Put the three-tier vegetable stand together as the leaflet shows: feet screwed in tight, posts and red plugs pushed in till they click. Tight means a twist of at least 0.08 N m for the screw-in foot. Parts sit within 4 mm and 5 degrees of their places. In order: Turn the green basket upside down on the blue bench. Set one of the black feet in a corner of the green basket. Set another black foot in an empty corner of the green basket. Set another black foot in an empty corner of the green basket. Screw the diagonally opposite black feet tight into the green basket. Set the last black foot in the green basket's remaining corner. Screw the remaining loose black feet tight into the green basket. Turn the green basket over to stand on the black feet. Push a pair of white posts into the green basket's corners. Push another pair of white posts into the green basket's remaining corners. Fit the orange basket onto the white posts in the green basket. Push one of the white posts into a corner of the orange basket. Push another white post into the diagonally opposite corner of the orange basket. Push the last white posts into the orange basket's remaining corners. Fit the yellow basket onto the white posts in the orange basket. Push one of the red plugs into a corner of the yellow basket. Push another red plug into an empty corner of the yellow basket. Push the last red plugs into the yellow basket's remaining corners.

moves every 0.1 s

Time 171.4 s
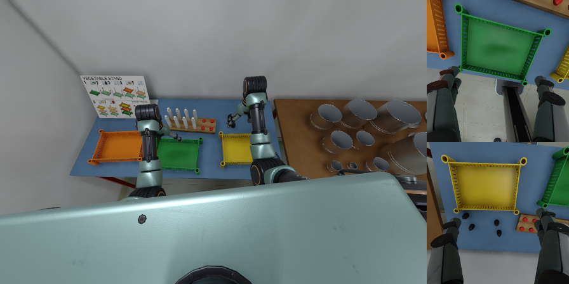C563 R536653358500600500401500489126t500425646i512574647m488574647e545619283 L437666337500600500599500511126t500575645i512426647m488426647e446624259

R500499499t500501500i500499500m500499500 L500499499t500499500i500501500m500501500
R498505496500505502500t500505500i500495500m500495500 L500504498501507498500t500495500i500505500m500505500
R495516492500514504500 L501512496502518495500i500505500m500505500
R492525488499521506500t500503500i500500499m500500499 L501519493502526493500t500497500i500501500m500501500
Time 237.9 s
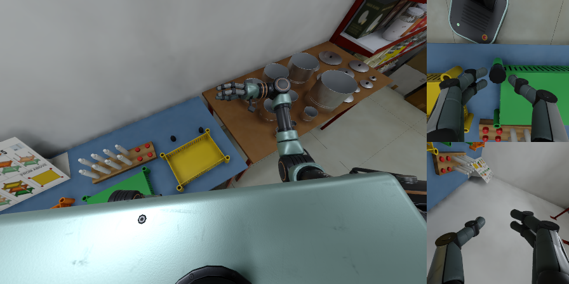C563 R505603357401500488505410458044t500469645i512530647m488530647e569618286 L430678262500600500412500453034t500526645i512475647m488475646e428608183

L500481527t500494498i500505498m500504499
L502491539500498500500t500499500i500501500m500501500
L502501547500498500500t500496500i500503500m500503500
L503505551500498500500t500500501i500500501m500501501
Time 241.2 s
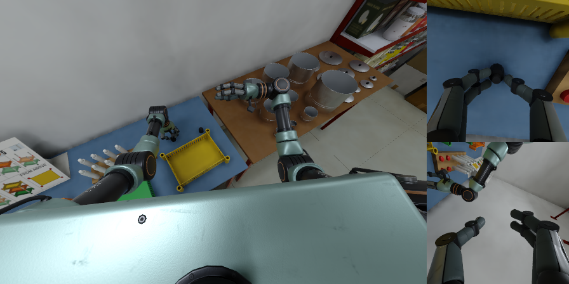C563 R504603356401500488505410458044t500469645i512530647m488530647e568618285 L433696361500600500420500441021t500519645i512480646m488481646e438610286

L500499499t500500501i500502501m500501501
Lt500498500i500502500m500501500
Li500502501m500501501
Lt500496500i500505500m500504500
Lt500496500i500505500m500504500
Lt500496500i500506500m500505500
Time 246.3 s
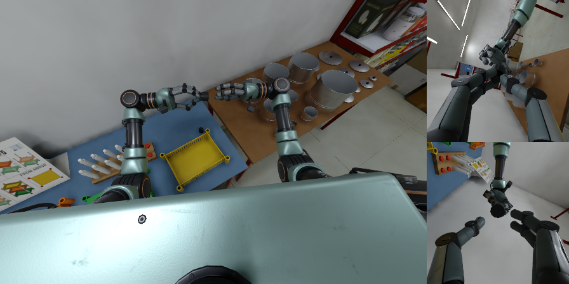C563 R504603357401500488505410458044t500469645i512530647m488530647e568618286 L482603353599500511502597475004t500511644i512490646m488489646e433620269

R483504496499502508500
R480503495499502508500
R481501496500501506500
R483500497
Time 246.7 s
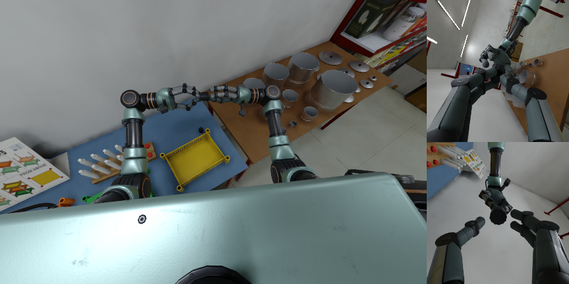C563 R497604355401490490514410458044t500469645i512530647m488530647e561620282 L482603353599500511503597475004t500511644i512490646m488489646e433620269

R486499498
R492497498
hold
hold
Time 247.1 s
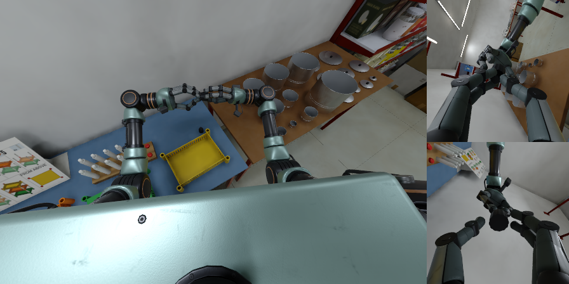C563 R493604355401489490514410458044t500469645i512530647m488530647e558621282 L482603353599500511503597475004t500511644i512490646m488489646e433620269

Rt500504500i500495500m500495500
Rt500512500i500488500m500488500
Ri500488500m500488500
Rt500505500i500496500m500496500
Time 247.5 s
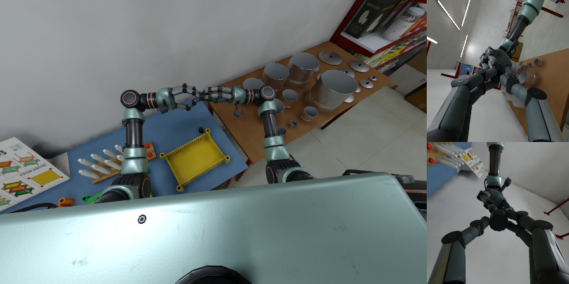C563 R493604355401489490514410458026t500478646i512521647m488520647e558621282 L482603353599500511502597475004t500511644i512490646m488489646e433620269

Rt500502499i500497499m500498499
Rt500507497i500494497m500495497
Rt500510496i500491497m500492497 Lt500493497i500506497m500505498
Rm500494498 Lt500498499i500502499m500502499
Rt500510497i500491497m500493498 Lt500501500i500499500m500499500
Lt500502500i500498500m500498500
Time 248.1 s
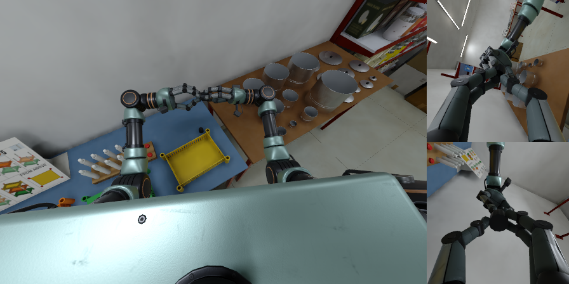C563 R493604355401489490514410458024t500479645i512520646m488519646e558621282 L482603353599500511502597475007t500512645i512489646m488488646e433620269

Lt500503500i500497500m500497500
Lt500504500i500495500m500496500
Lt500507500i500491500m500492500
Lt500506501
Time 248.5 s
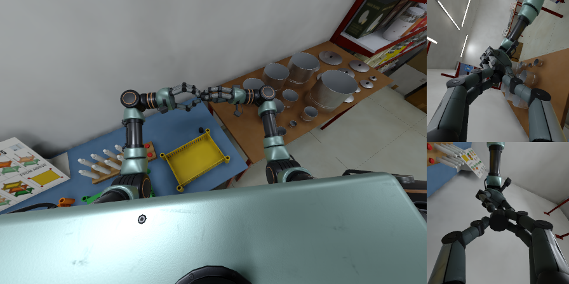C563 R493604355401489490514410458024t500479645i512520646m488519646e558621282 L482603353599500511502597475018t500518645i512483646m488483646e433620269

Li500496500m500496500
hold
L499499499t500503500i500498500m500498500
L493499498
L485499497
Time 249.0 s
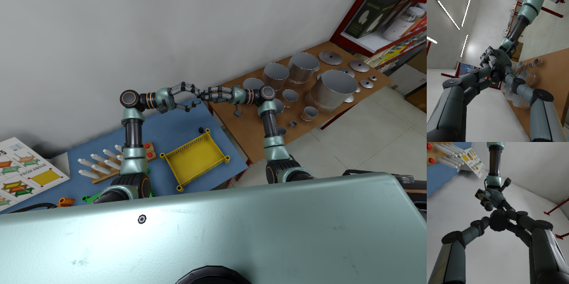C563 R493604355401489490514410458024t500479645i512520646m488519646e558621282 L482603353599500511502597475025t500522645i512479646m488479646e432620269

L478499496
L476499496
L480499497
L485499497
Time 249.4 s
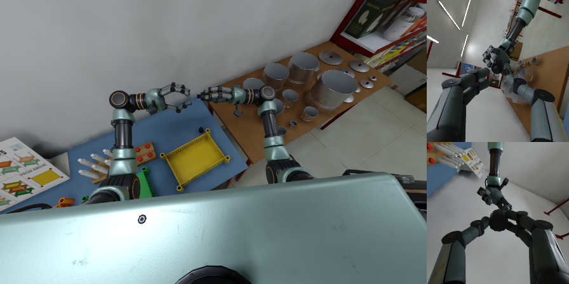C563 R493604355401489490514410458024t500479645i512520646m488519646e558621282 L472603352599500511502597475028t500523645i512478646m488478647e424619268

L493499498
hold
hold
R497510501503501495500 L502507499490499503500t500504500i500495500m500495500
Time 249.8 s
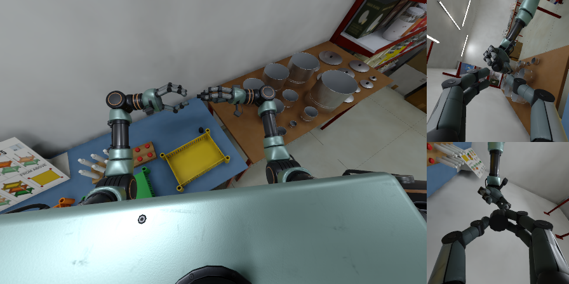C563 R493604355401489490514410458024t500479645i512520646m488519646e558621282 L470603352599500511502597475028t500523645i512478646m488478647e422619268

R494522504508501488500 L502516500479497506500t500508500i500492500m500492500
R492533506512500482500 L503521501472496508500
R492540508515500478500 L503522501470495508500
R495544509516499476500 L503522501470494508500m500498500
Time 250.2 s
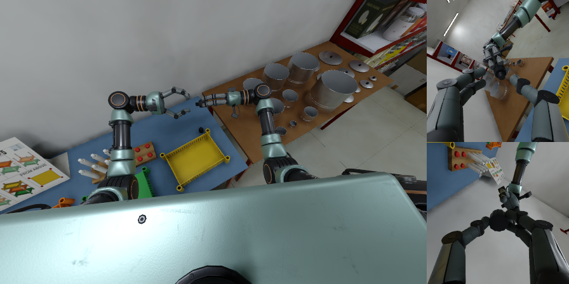C563 R489618358401515491493418444024t500479645i512520646m488519646e555619284 L471612353598515514496581441042t500530645i512471646m488471647e424620267

R499545509517497474500 L502523501469493509500
R505543509516496473500 L500522501470491509500
R509542509515494473500 L499521501470490508500
R514539508514493473500 L498520500471488508500
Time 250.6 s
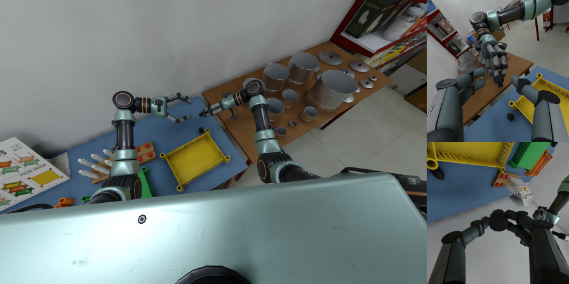C563 R491636362413549493471438427024t500479645i512520646m488519646e550617288 L471621354594532515496550414043t500531645i512470646m488470647e426620268

R518535508513492472500 L497520500471487508500
R522531508512491472500 L496520500472486508500
R525528507510489471500 L495519500472485508500
R529522507509489471500 L495518500473483508500
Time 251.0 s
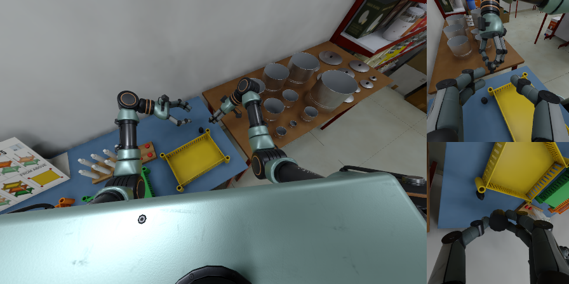C563 R501654366445583495463471412024t500479645i512520646m488519646e545615290 L469632354585550515515504401043t500531645i512470646m488470647e429620268

R532517506508488471500 L494517500474482508500
R534510506506487471500 L493517499475481508500
R534505505504488472500 L492515499476480508500
R530501504503490476500 L491515498476479508500
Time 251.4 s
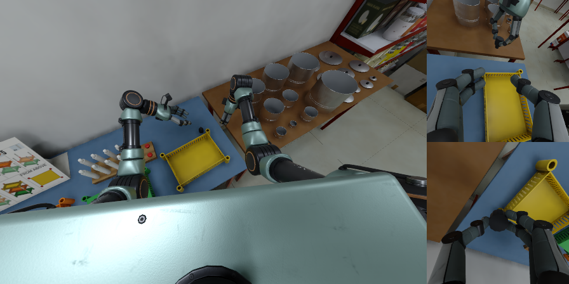C563 R516660369484599497473493404024t500479645i512520646m488519646e539612293 L465640354574566515543472414043t500531645i512470646m488470647e431620268

R522499502502492481500 L490515498477478508500
R512499501501496490500 L490513498478477507500
R504499500500499496500 L490512498479476507500
L489511498480476508500
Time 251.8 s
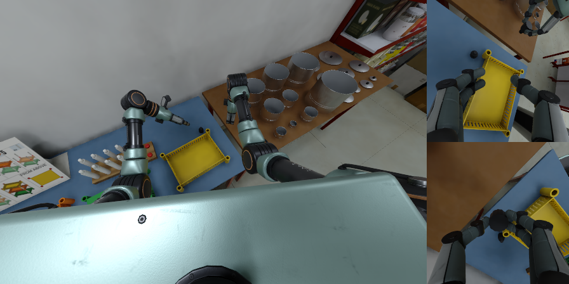C563 R523660370501600498479498402024t500479645i512520646m488519646e537611294 L461646354563577514568455443043t500531645i512470646m488470647e434620269

L488511498481475508500
L488510497482474508500
L488509497484474508500
L487508497485473508500
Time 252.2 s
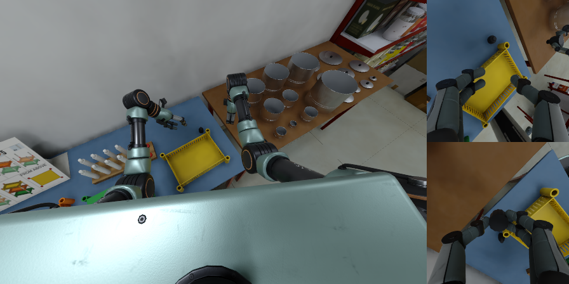C563 R523660370502600498479498402024t500479645i512520646m488519646e537611294 L455652353546588512589455493043t500531645i512470646m488470647e436620269

L487507496485472508500
L487506496486472508500
Rm500494499 L487505496488471509500
L486504495489471509500
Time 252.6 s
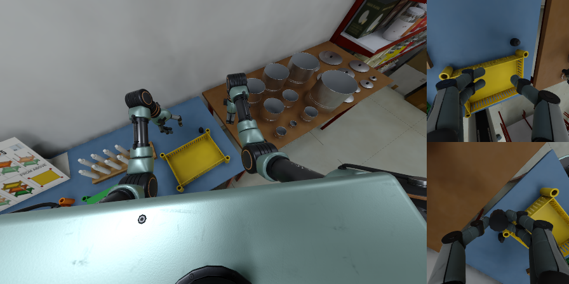C563 R522660370502600498479498402024t500479645i512520646m488519646e537611294 L448656352530595509587468539043t500531645i512470646m488470647e439620270

L486503495490470509500
L486502495491470509500
L486501495492470509500
L486500495493470509500
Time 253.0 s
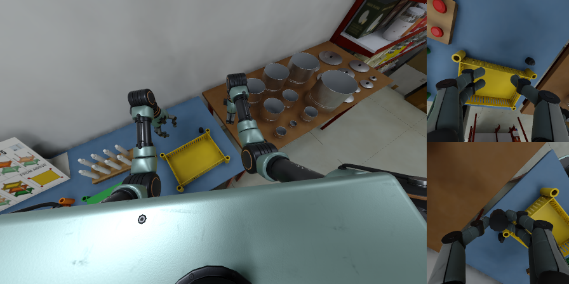C563 R522660370502600498479498402024t500479645i512520646m488519646e537611294 L441657350514599505562487578043t500531645i512470646m488470647e441620270

L487500495494471509500
L488500495495473508500
L490499495496479507500
L495499497498488504500
